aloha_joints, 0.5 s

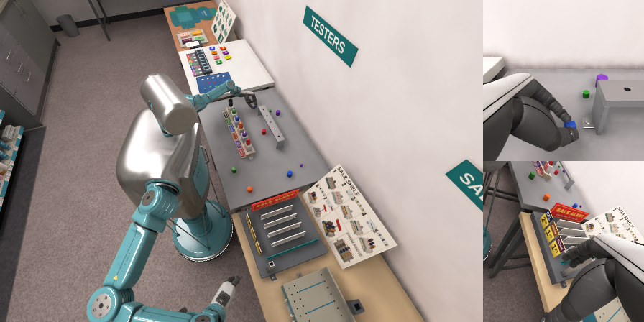R joints 123 116 -112 108 114 -81 -67, 280 -484 188, 0 0 -100, 51 86 0, 96, tips 15 -12 123, 24 105 124, 4 106 125. L joints -6 46 41 61 87 -56 -9, 377 653 43, 42 -49 -76, -76 -65 0, 2, tips 15 -35 124, 16 -60 125, 6 -44 67. Torso joints 339. Base. Camera 355 -535 1114, -4 56 -83, 100 4 -2
[-0.097, 0.800, 0.710, 1.066, 1.520, -0.973, -0.164, 0.02, 0.015, -0.035, 0.124, 0.016, -0.060, 0.125, 0.006, -0.044, 0.067, 2.151, 2.017, -1.963, 1.880, 1.981, -1.406, -1.167, 1.00, 0.015, -0.012, 0.123, 0.024, 0.105, 0.124, 0.004, 0.106, 0.125, 0.339, 0.000, 0.000, 0.000]

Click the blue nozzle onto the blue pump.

[-0.346, 0.880, 0.670, 1.449, 1.057, -0.895, 0.328, 0.00, 0.016, -0.042, 0.122, 0.017, -0.054, 0.123, 0.006, -0.045, 0.067, 2.151, 2.017, -1.964, 1.880, 1.981, -1.406, -1.167, 1.00, 0.015, -0.012, 0.123, 0.023, 0.106, 0.124, 0.004, 0.106, 0.125, 0.339, 0.000, 0.000, 0.000]
